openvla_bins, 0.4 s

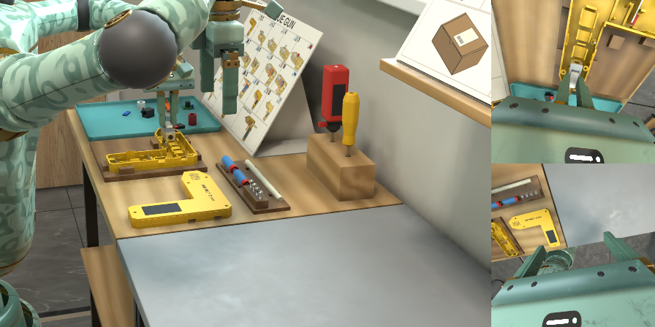R -43 -107 1252, -2 93 37, 32 36 -88, 110. L -170 -95 1764, -2 93 37, -95 10 -30, 13. Base. Camera 616, 2 -93 -36

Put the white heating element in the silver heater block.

128 128 128 128 128 128 255 128 133 129 124 128 128 27 128 128 128
